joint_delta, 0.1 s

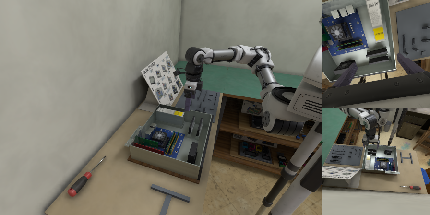R joints 58 108 -71 123 -64 95 48, 602 55 178, -1 0 -100, 37 -93 -1, 110. Torso joints 557. Base. Camera 228 666 623, 56 -61 -56, -73 -68 0

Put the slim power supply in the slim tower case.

done
